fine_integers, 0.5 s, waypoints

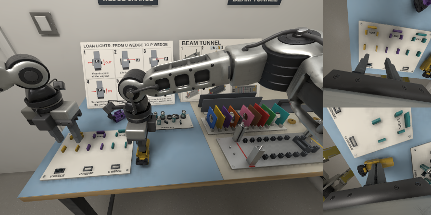R 404 21 44, -2 0 -100, 99 -13 -2, 4. L 431 236 79, 0 0 -100, -12 -99 0, 46. Base. Camera 126 -10 397, 80 -9 -59, -11 -99 0
40446,2053,4406,-23515,-20568,262,377,43068,23602,7870,31340,-1921,61,4555,0,0,0

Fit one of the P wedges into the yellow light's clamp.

40586,1913,4555,-23332,-20427,614,0,43121,23612,7850,31338,-1921,46,4555,-3,3,-1
